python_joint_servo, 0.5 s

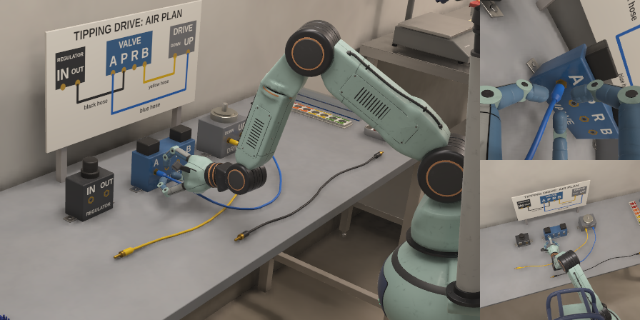R joints 5 44 114 19 -59 56, 628 -126 907, 88 -36 -31, -18 -86 48, 30, tips 0 -23 133, 20 11 133, -20 11 133. Torso joints 268. Base. Camera 76 1590 1769, 19 -89 -41, -96 -25 9
arm.servo_j([0.080, 0.765, 1.997, 0.338, -1.031, 0.977])
arm.gripper.move(0.030)
arm.move_thumb(0.000, -0.023, 0.133)
arm.move_index(0.020, 0.011, 0.133)
arm.move_middle(-0.020, 0.011, 0.133)
torso.move(0.268)
base.move(0.000, 0.000, 0.000)

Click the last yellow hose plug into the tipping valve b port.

arm.servo_j([0.093, 0.568, 2.086, 0.153, -0.755, 1.007])
arm.move_thumb(0.000, -0.023, 0.132)
arm.move_index(0.020, 0.012, 0.132)
arm.move_middle(-0.020, 0.012, 0.133)
